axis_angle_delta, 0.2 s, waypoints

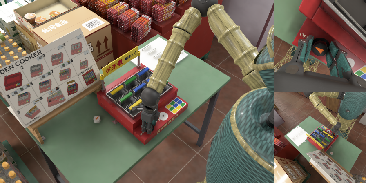R 530 -10 52, 0 0 -100, 21 -98 0, 46. Base. Camera 79 664 1233, 41 -52 -75, -79 -61 0

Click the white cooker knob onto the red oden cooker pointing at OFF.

position: 0.8 0.6 8.0; rotation: 0.64 0.37 -0.67 0.3
base: 0.0 0.0 0.0
